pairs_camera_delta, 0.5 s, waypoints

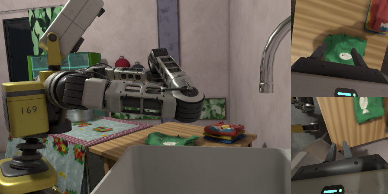R 67 51 931, 8 96 28, 68 -26 68, 22. L 103 70 1265, 33 85 42, 72 6 -69, 77. Base. Camera 400, -5 -99 -12

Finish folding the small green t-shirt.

R: position x=+21 y=-2 z=+24 rotation rx=+3.2 ry=+7.1 rz=+2.3 grip=+3 | L: position x=+0 y=+1 z=+3 rotation rx=-0.4 ry=+0.2 rz=-1.5 grip=-8 | base forward=+0 left=+0 turn_left=+0.0
